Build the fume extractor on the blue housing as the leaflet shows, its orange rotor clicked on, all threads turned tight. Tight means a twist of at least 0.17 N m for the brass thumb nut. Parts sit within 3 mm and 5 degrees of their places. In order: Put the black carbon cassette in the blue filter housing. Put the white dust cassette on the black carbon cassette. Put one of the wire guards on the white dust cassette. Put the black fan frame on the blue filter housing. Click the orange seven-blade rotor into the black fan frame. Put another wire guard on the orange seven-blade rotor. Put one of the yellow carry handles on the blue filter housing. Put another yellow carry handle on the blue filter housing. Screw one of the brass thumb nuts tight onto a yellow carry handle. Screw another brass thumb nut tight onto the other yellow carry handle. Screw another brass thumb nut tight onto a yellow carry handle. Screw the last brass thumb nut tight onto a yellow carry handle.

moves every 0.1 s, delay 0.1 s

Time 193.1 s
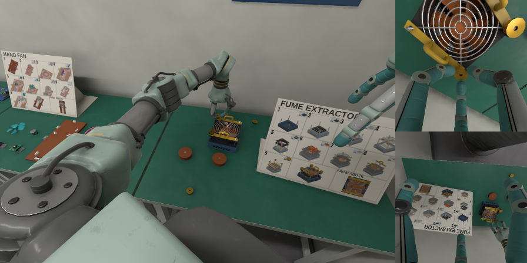C547 R577553303500600500421500562142t500418647i571541647m429541647e613512245 L524634405500600500451500413025t500520646i518490646m482490646e475573352 E538546

hold
hold
hold
L499499498501510500500t500496500i496502500m504502500
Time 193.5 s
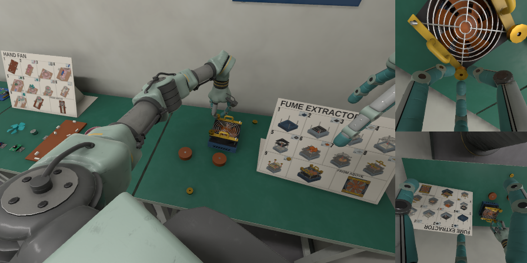C547 R577553303500600500421500562142t500418647i571541647m429541647e613512245 L524634405500600500454500411025t500520646i518490646m482490646e475573352 E538546

L499500498501522500500
L499501498500542500500i496502500m504502500
L499500498500559501500t500501500i499501499m501501499
L499500498500570501500t500497498i495504497m506502497
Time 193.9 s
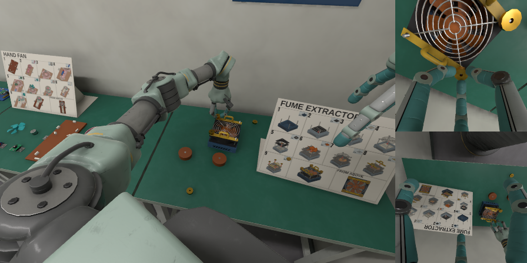C547 R577553303500600500421500562142t500418647i571541647m429541647e613512245 L524635405500600500423500436020t500518646i515490647m484491647e475572353 E538546

L499500498500575500500t500493497i491507495m510504495
L499499498500575500500
L499499498500576500500
L499499498500576500500t500496498i495505497m506502497
